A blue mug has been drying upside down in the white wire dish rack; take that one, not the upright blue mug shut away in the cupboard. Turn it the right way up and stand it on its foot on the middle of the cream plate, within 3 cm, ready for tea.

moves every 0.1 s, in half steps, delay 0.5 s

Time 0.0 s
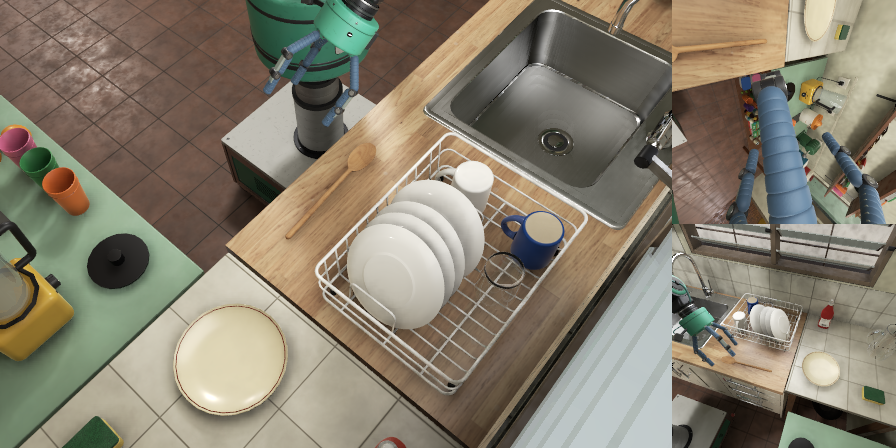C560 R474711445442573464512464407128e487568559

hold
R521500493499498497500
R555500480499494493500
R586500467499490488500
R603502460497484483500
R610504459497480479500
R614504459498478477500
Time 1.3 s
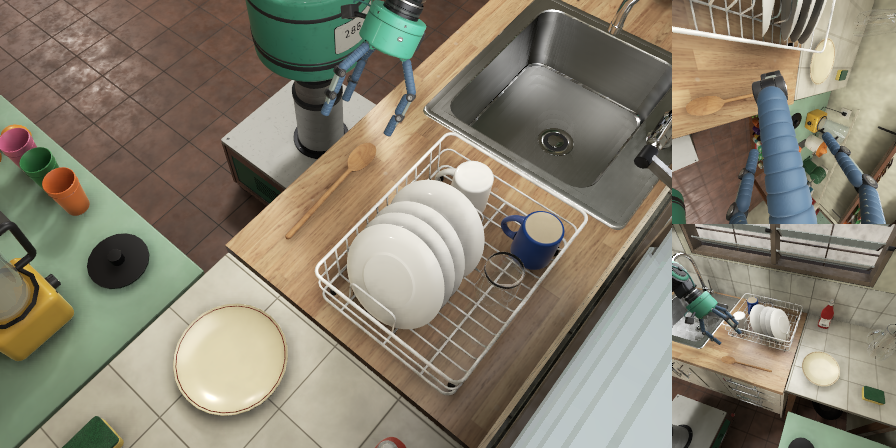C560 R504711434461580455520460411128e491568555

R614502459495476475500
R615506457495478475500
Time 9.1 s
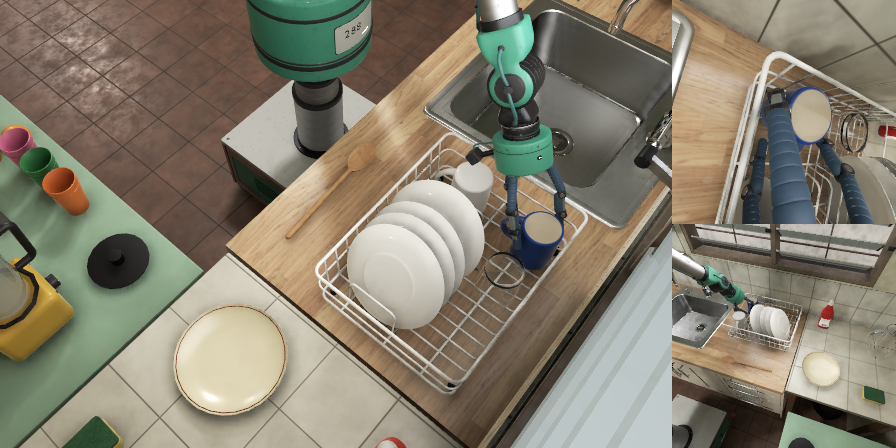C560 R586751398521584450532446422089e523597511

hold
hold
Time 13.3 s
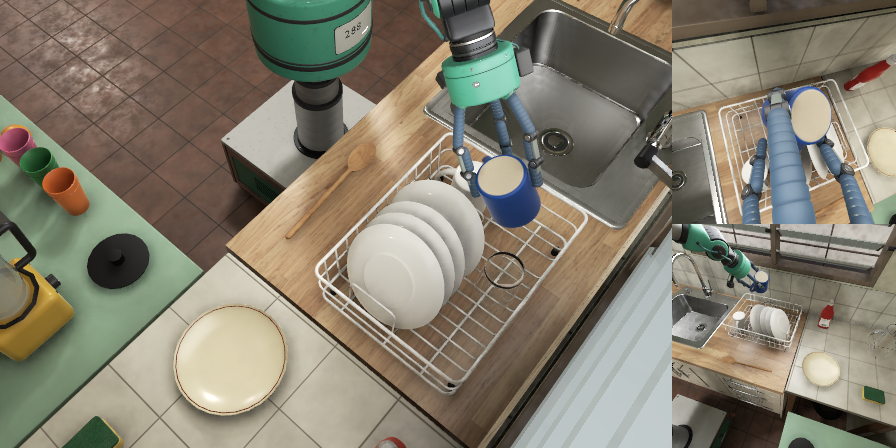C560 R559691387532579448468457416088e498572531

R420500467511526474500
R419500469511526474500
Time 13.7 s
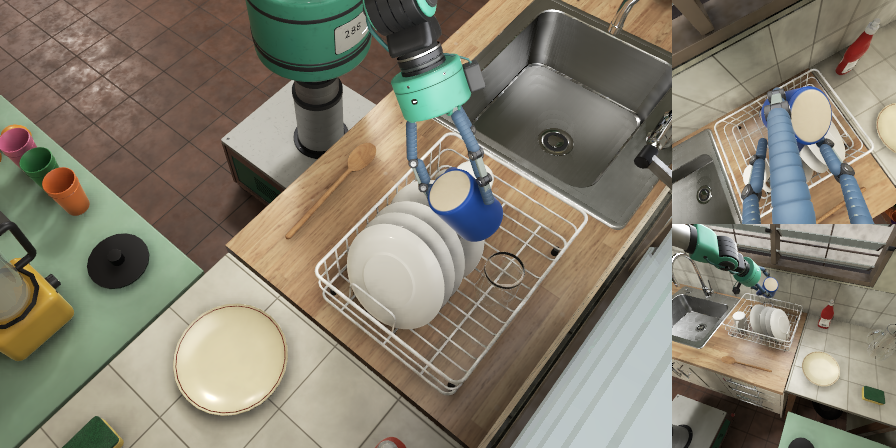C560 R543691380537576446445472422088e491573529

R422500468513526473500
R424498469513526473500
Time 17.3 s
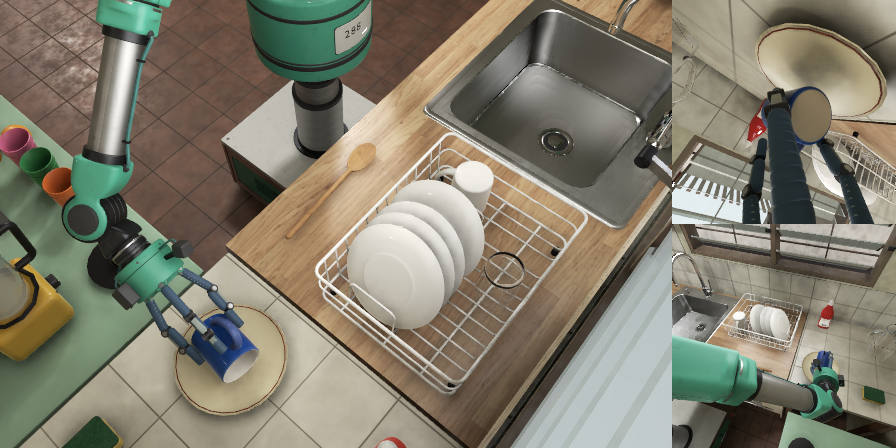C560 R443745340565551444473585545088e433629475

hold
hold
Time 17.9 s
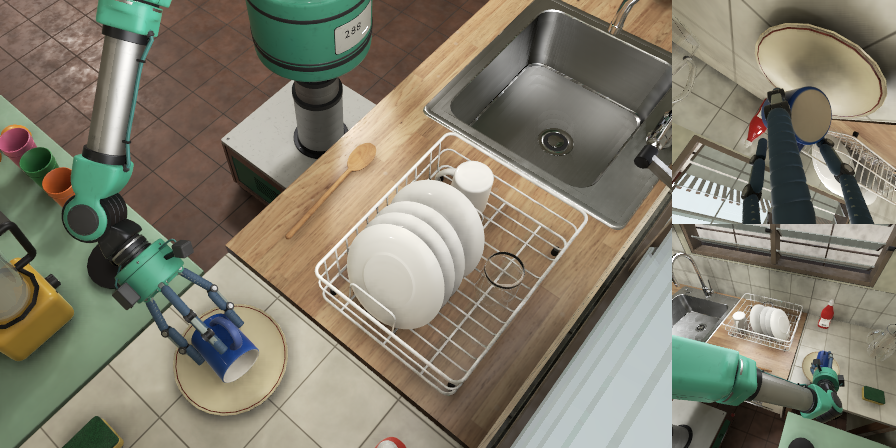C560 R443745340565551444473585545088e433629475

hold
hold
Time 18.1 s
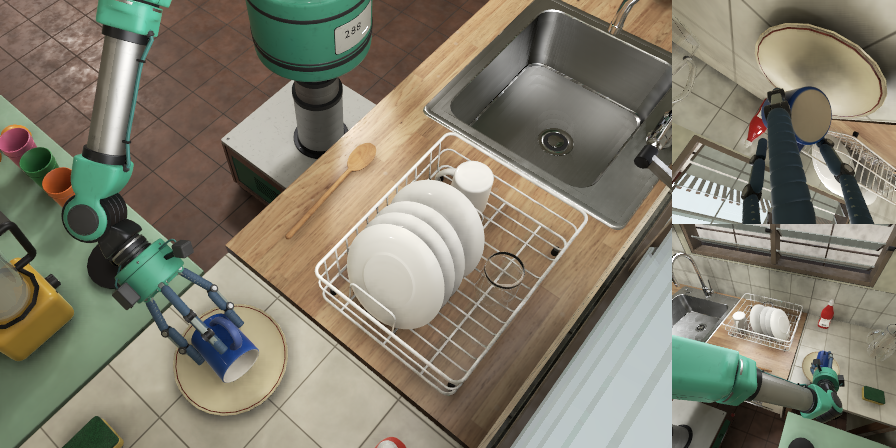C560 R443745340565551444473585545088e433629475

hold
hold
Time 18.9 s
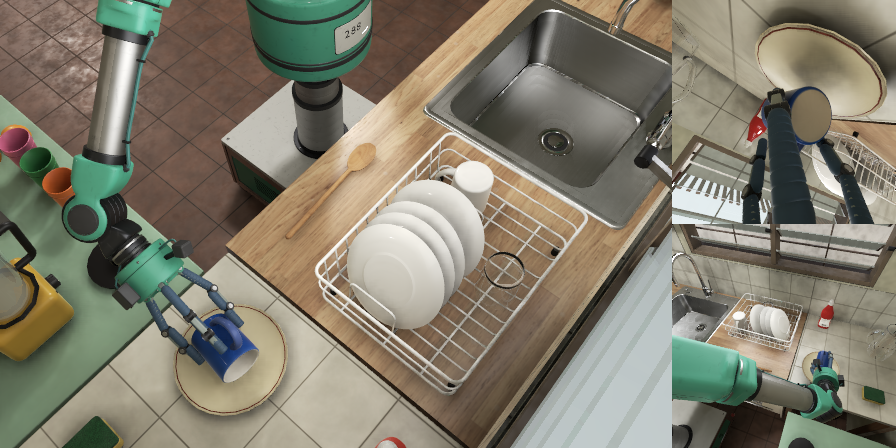C560 R443745340565551444473585545088e433629475

R499512502500500500500
hold
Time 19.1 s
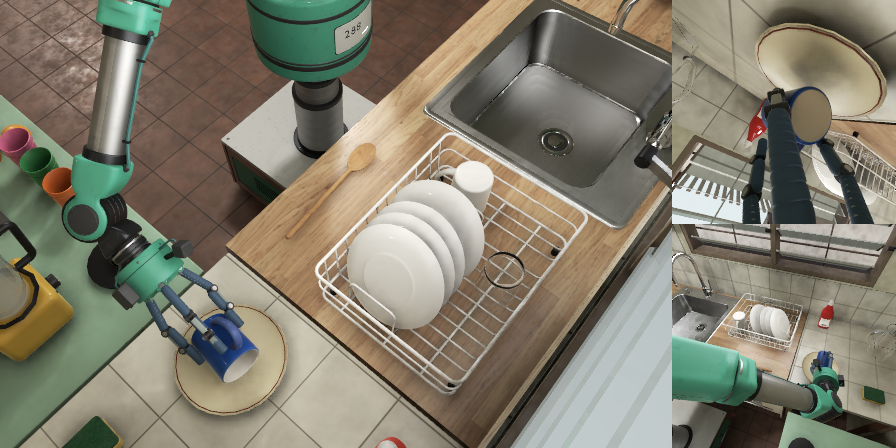C560 R443745340565551444473585546088e433630475

hold
hold
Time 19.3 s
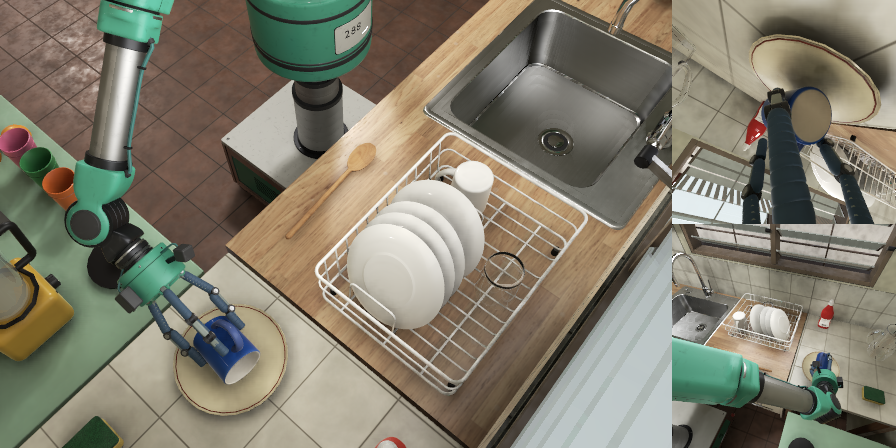C560 R443751340566551444474585546088e432633474

hold
R502502501502500501500
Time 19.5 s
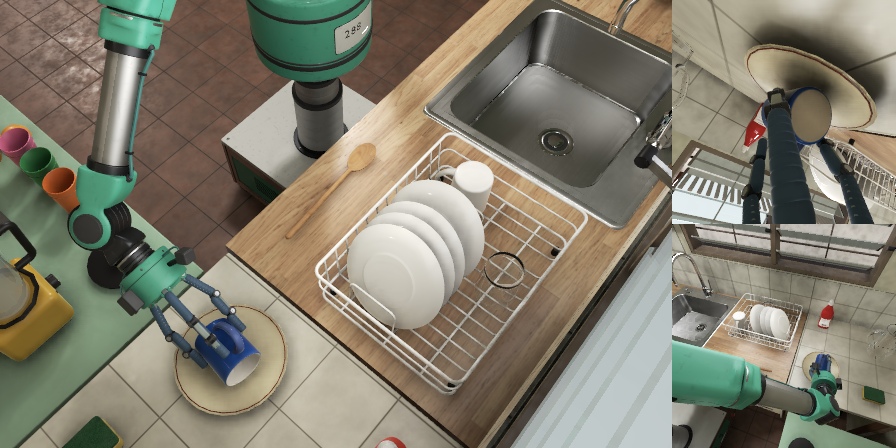C560 R443752340566550444474585546088e432634473

R505502498508500511500
R510502494516498521500
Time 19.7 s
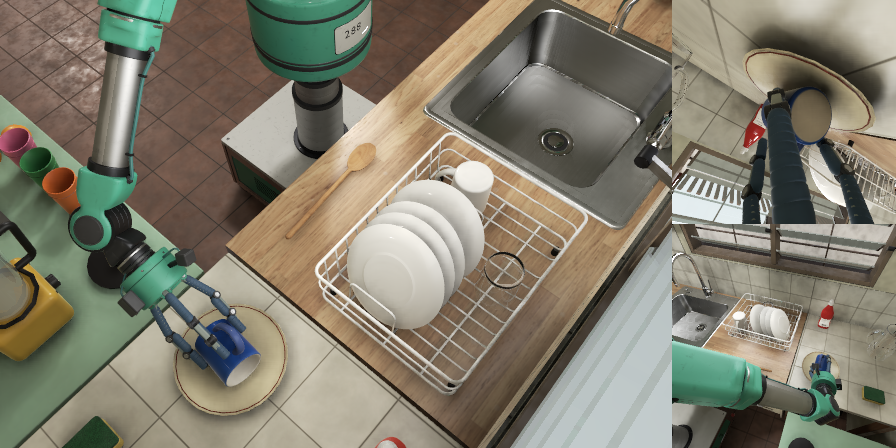C560 R443752340566551444474585546090e432634473

R513502493519498529500
R511506492520496532500
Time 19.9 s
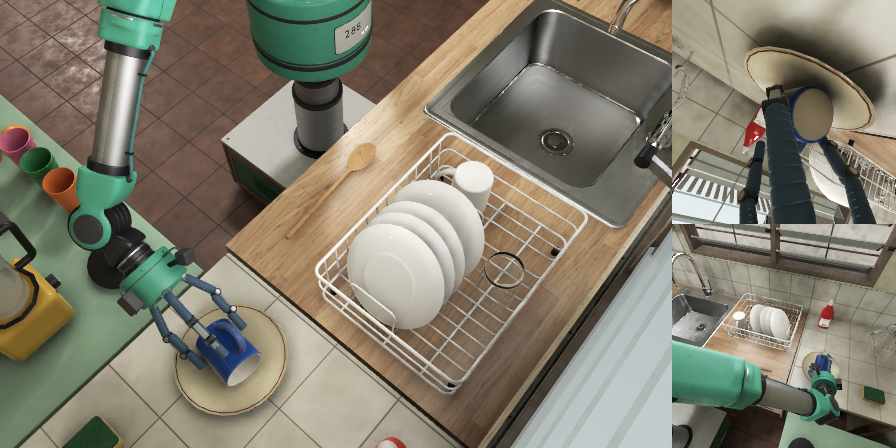C560 R443752340566551444474585546099e432634473

R510506494519496534500
R511504492519498534500
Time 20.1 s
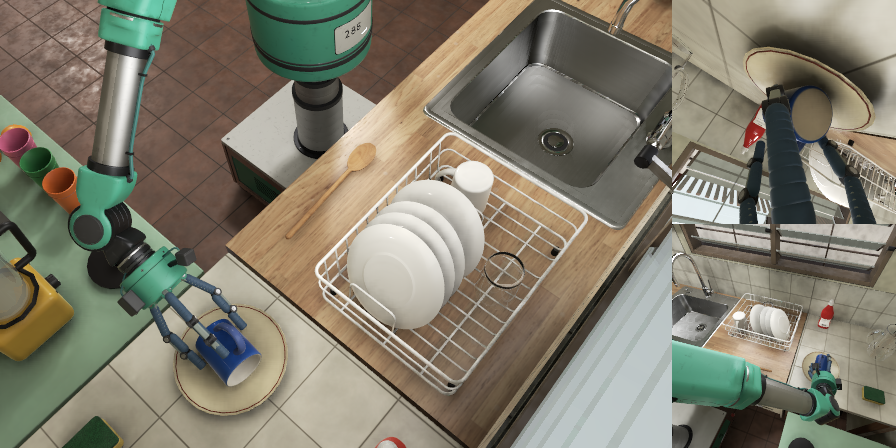C560 R443752340565552445473584547099e432634473

R510508494519498534500
R510508494519498534500
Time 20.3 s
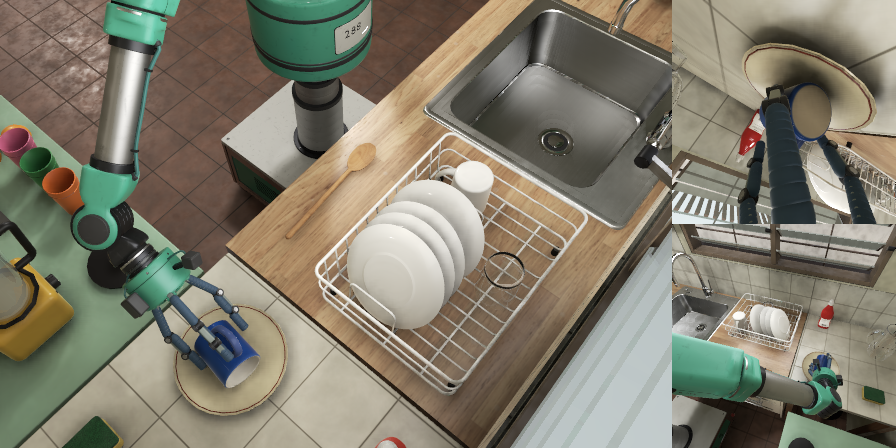C560 R444752340561560448466579551099e434632473

R507510495519500534500
R507506495519500534500
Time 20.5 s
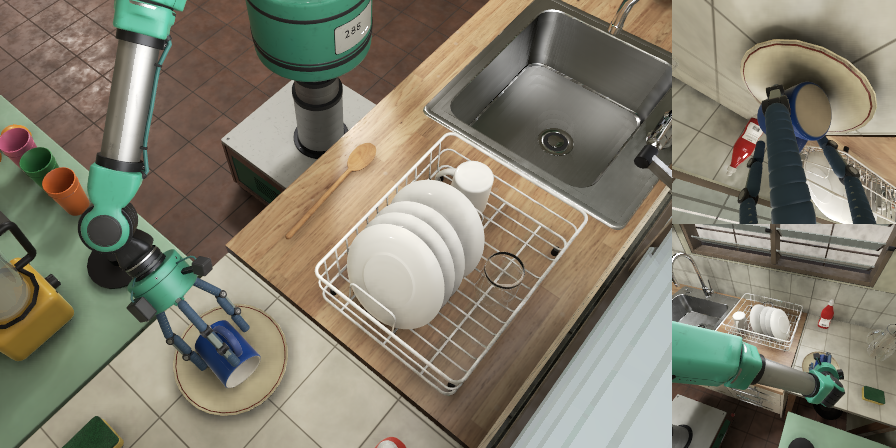C560 R445753339554570454456571556099e438629473

R506508496520500532500
R504510497520502532500
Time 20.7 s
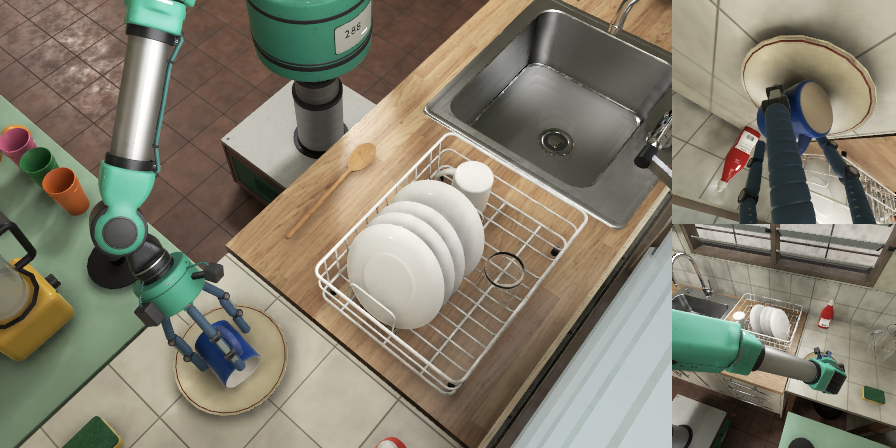C560 R446754338546579459448561560099e442627472

R504512497520502532500
R503508499519504534500
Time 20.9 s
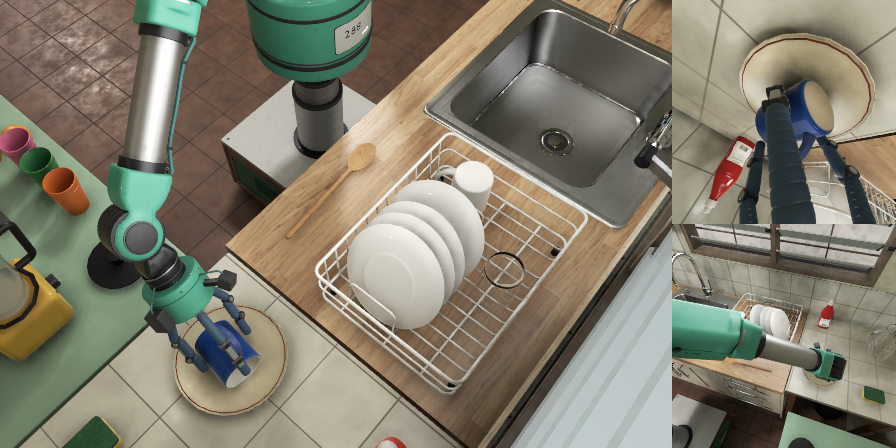C560 R447755337536586465441551563099e447627470

R500512500519504534500
R500510500519504534500
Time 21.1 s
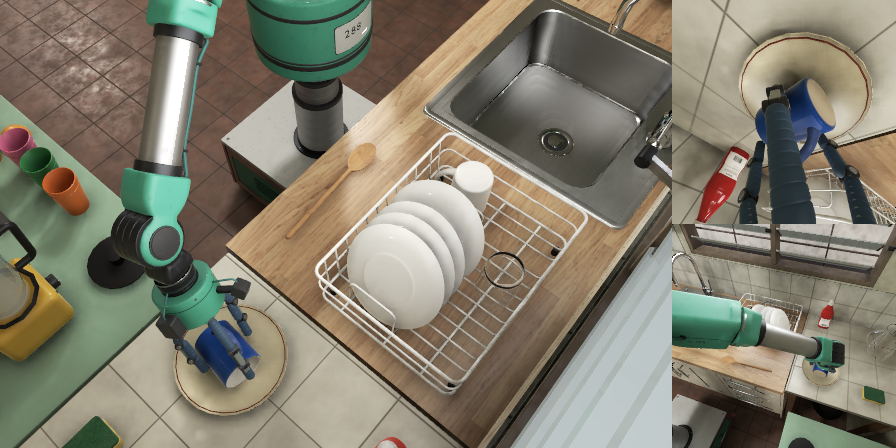C560 R448756337526592470436540566099e451627469

R498512499520504532500
R500512500519504529500
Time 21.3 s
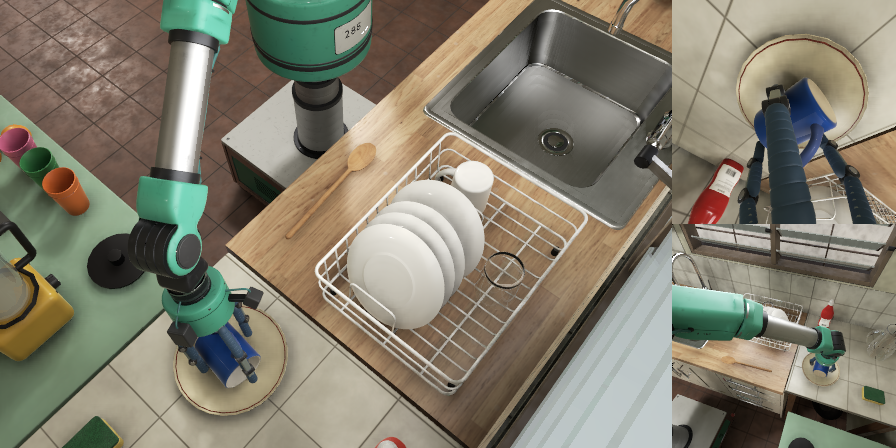C560 R448757337516596477433528569099e455628467

R499506502511504519500
R501502503504502509500
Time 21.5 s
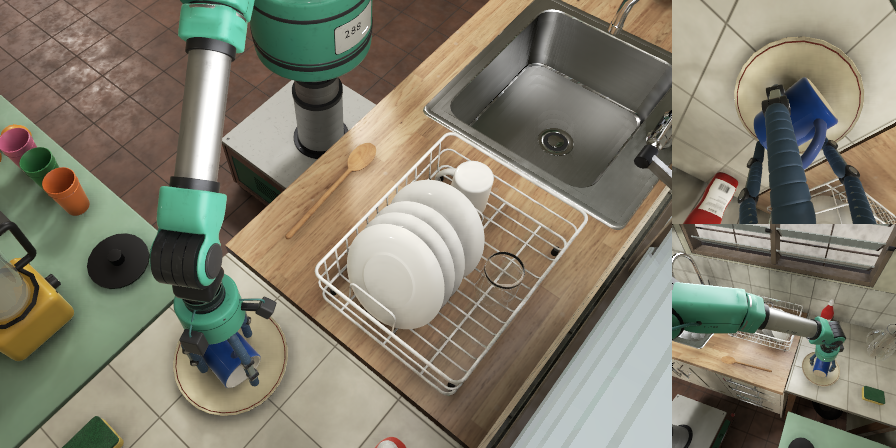C560 R448758336504598483431515571099e460631464

hold
hold
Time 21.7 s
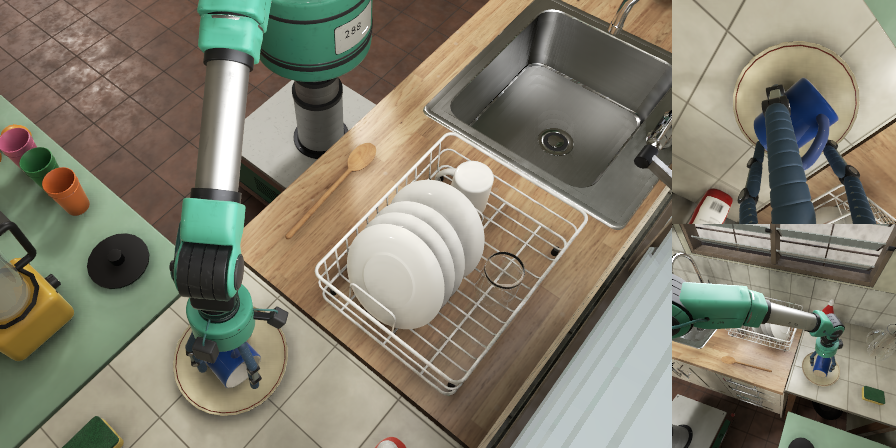C560 R448759336493599489431503573099e464634462

hold
hold
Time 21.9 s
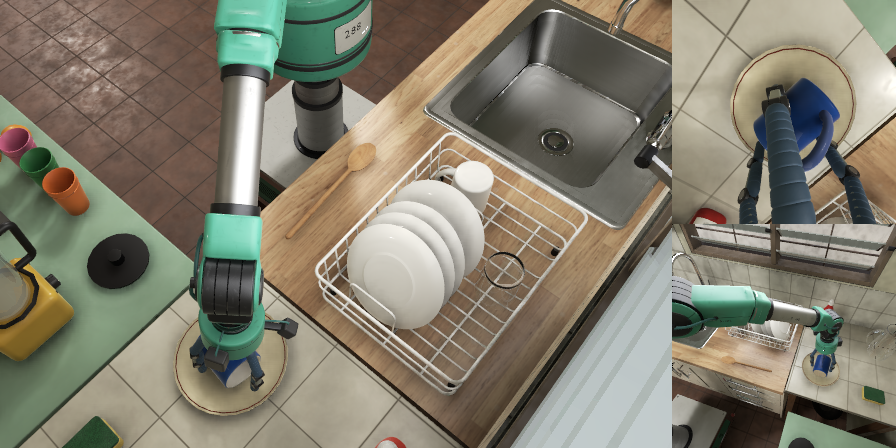C560 R448760336482598496433491574099e469641458

hold
hold
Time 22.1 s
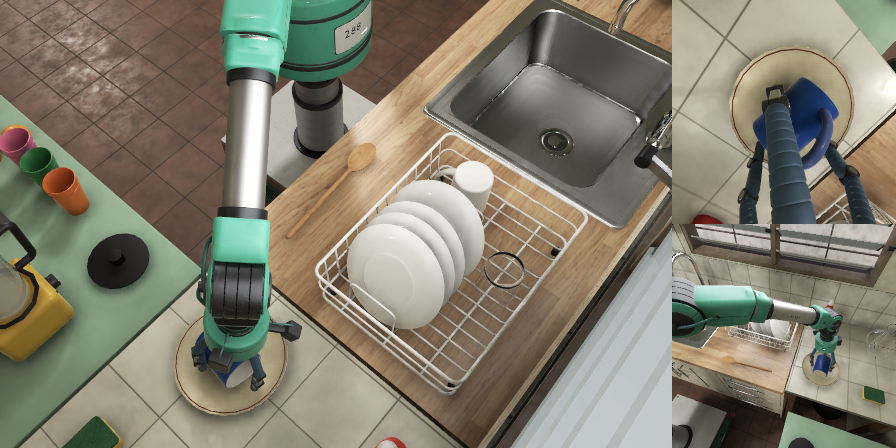C560 R448760336481598496433490574099e469641458

hold
R502498501500500500462
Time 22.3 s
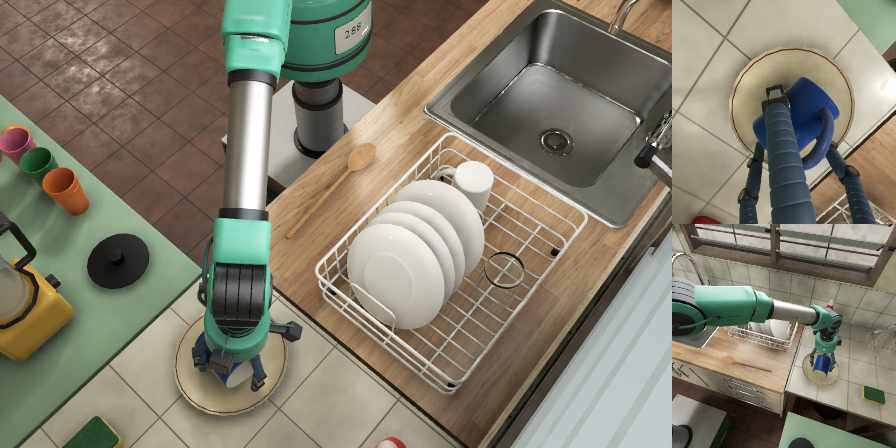C560 R448761336481598497433490574099e470642458

hold
hold
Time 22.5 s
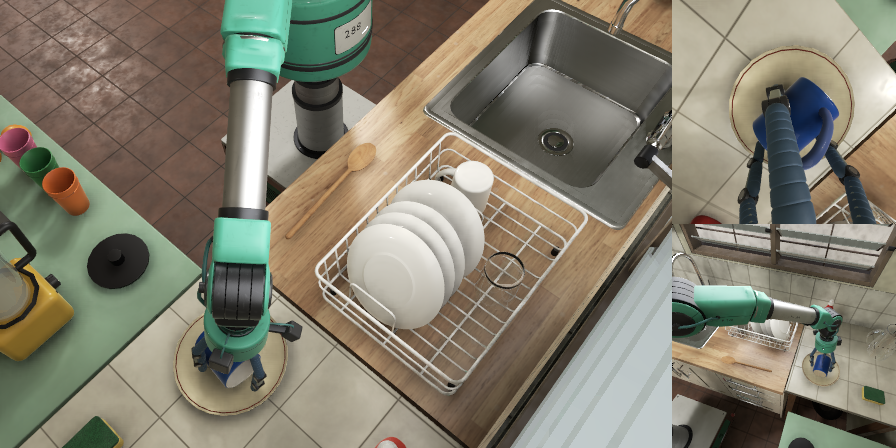C560 R448760336481598496433490574099e470642458

hold
hold
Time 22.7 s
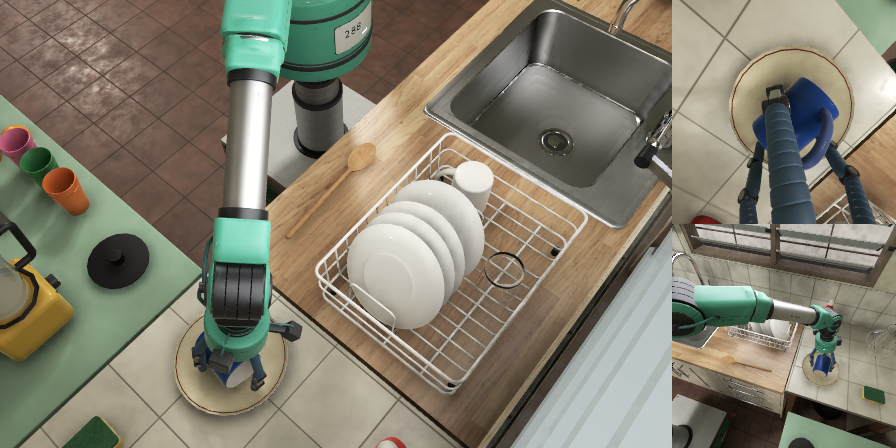C560 R448760336481598496433490574099e470642458

R499500502
hold
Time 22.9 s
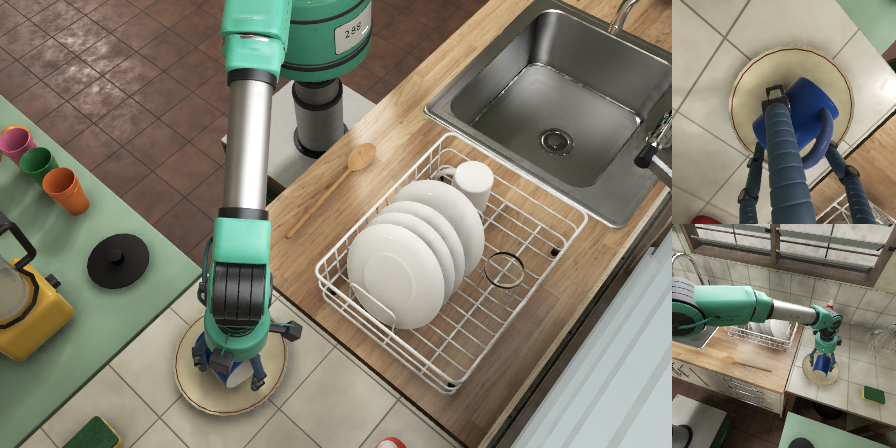C560 R448760336481598496433490574099e470642458

hold
hold
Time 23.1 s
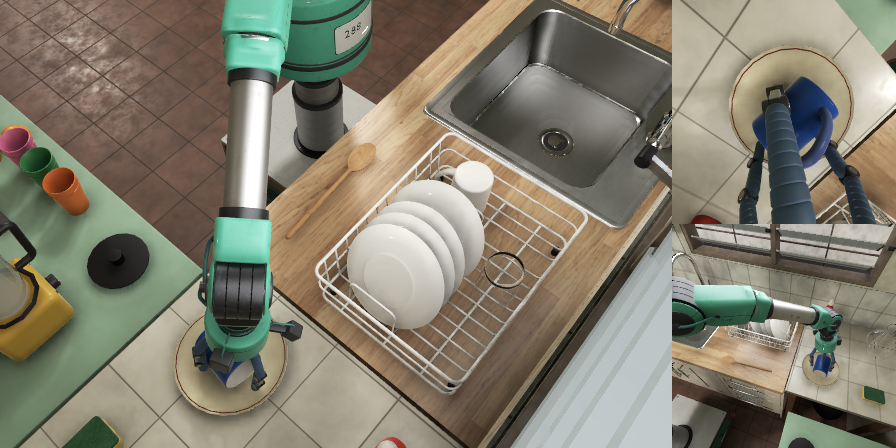C560 R448760336481598496433490574097e470641458

hold
hold
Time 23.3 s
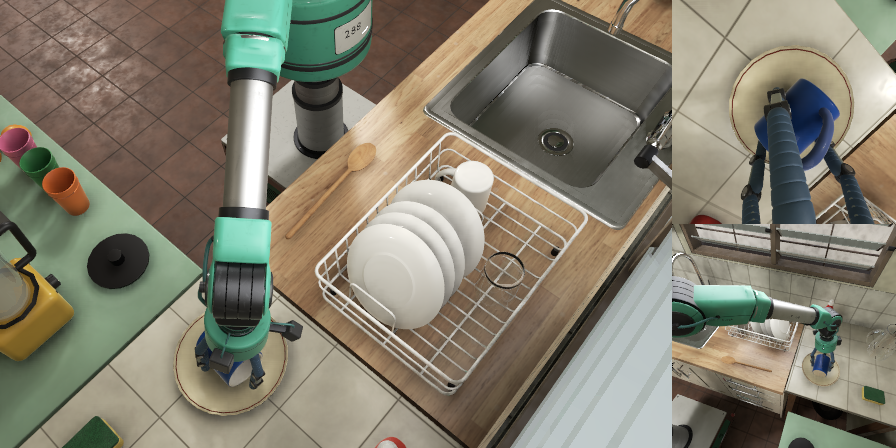C560 R448760336481598496433490574089e470641458

hold
hold
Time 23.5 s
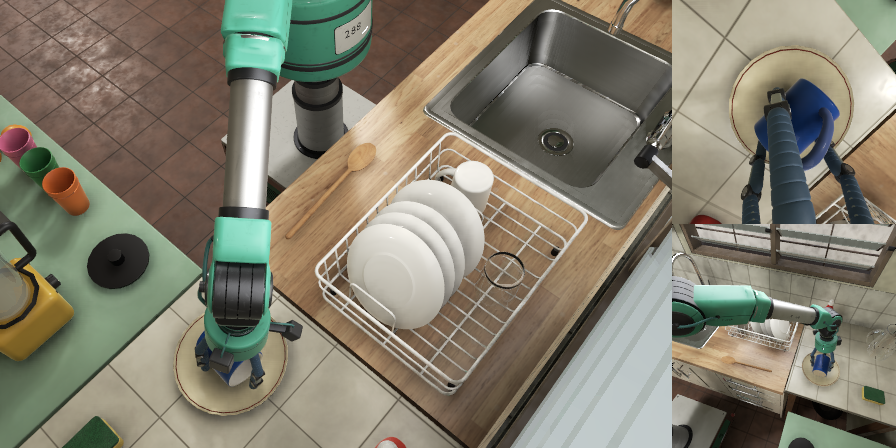C560 R448760336481598496433490574089e470641458

hold
hold
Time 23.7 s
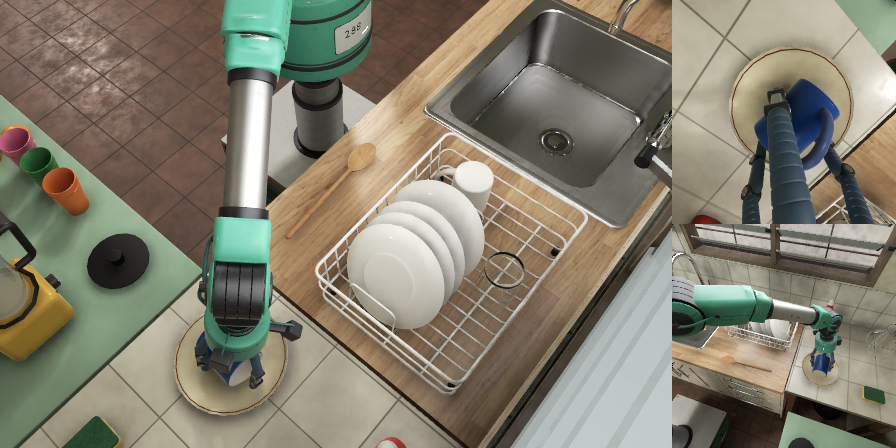C560 R448760336481598496433490574089e470641458

hold
hold
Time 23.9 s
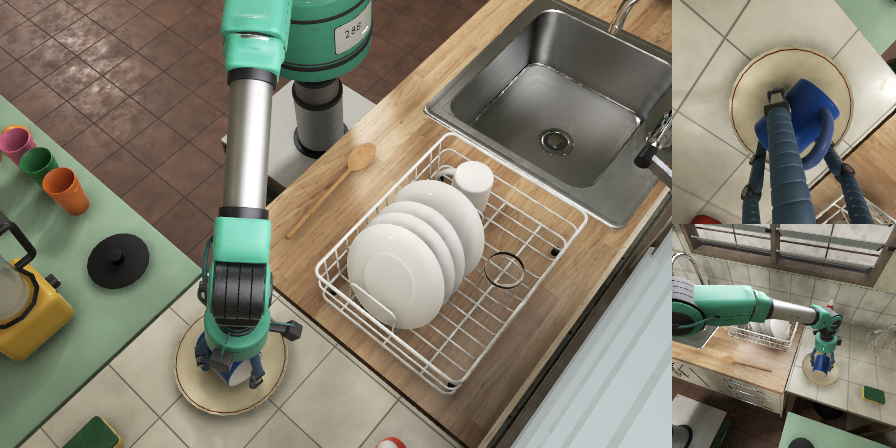C560 R448760336481598496433490574089e470641458

hold
hold
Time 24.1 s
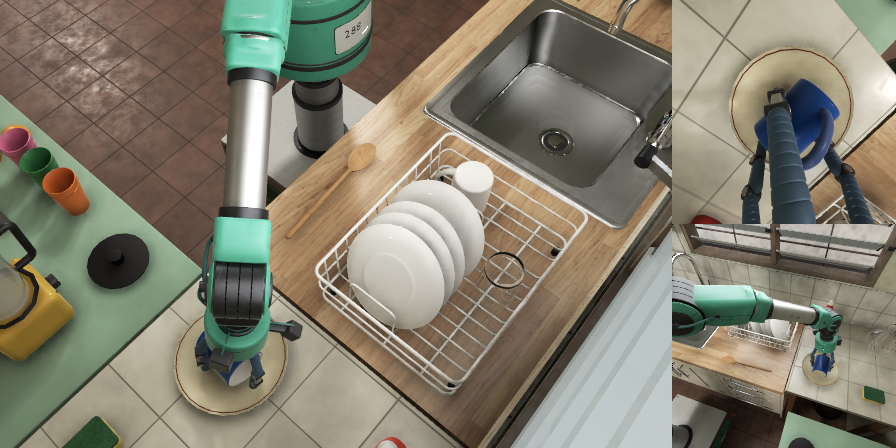C560 R448760336481598496433490574089e470641458

hold
hold
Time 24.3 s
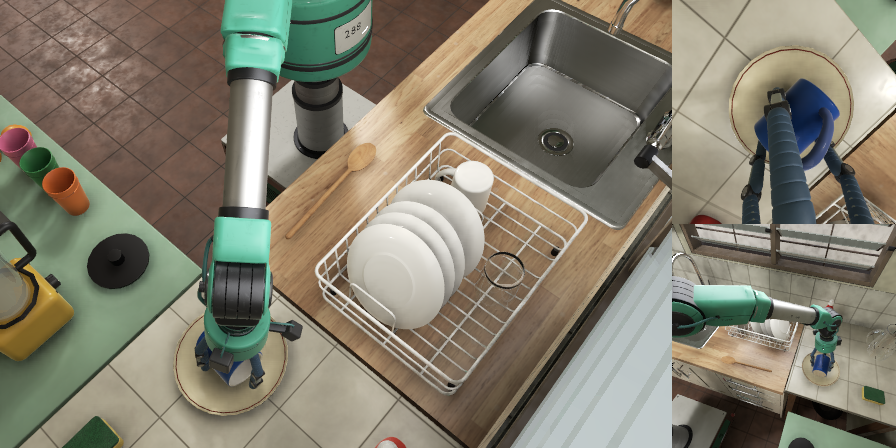C560 R448760336481598496433490574089e470641458

hold
hold
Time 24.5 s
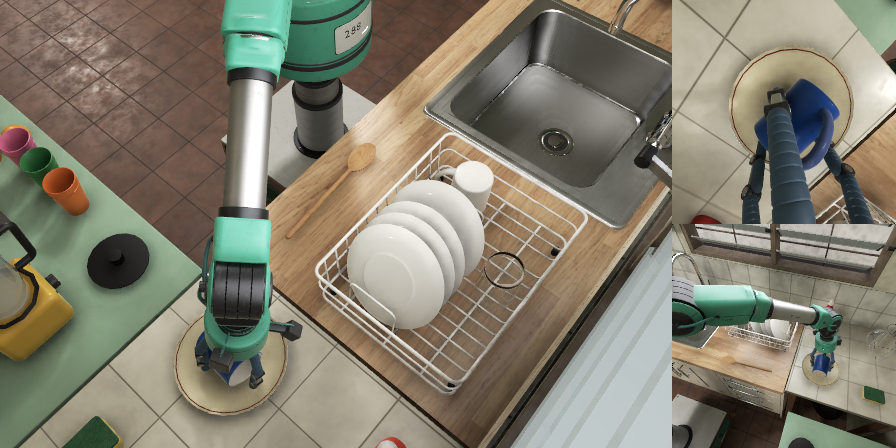C560 R448760336481598496433490574089e470641458

hold
hold
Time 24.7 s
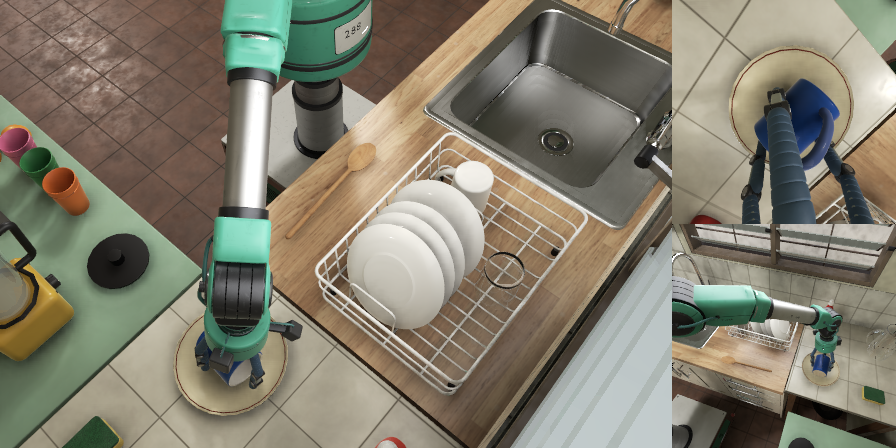C560 R448760336481598496433490574089e470641458

hold
hold
